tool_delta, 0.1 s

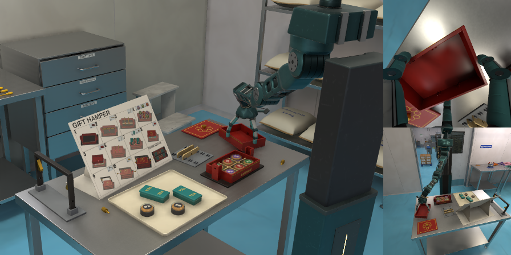R 283 887 1988, 1 100 -1, -50 -1 -87, 143, tips 0 -86 151, 64 37 154, -69 40 153. Base. Camera 936, 2 40 92, 100 -4 0

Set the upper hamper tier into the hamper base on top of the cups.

R500500493500500500484t500520505i474485503m530483504
